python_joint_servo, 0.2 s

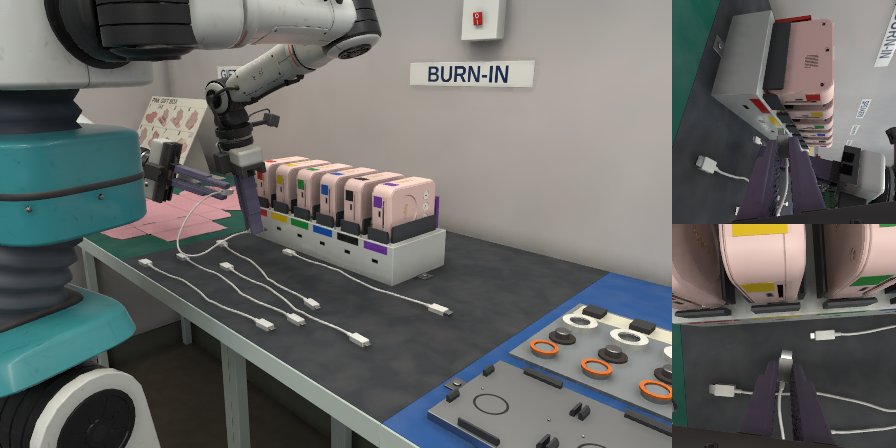R joints 92 12 -111 97 -100 71 -64, 446 -24 56, 16 -5 -99, -46 -88 -3, 15. L joints 84 54 -127 99 -145 -32 -52, 469 79 112, 28 -93 -26, 17 -22 96, 12. Torso joints 388. Base. Camera -327 -685 349, 82 50 -28, 52 -86 0
right.servo_j([1.612, 0.212, -1.942, 1.692, -1.750, 1.246, -1.123])
right.gripper.move(0.015)
left.servo_j([1.458, 0.940, -2.220, 1.734, -2.538, -0.556, -0.914])
left.gripper.move(0.012)
torso.move(0.388)
base.move(0.000, 0.000, 0.000)

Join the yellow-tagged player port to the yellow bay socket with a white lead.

right.servo_j([1.604, 0.226, -1.951, 1.686, -1.769, 1.207, -1.262])
right.gripper.move(0.000)
left.servo_j([1.412, 0.887, -2.225, 1.567, -2.595, -0.816, -0.897])
left.gripper.move(0.000)
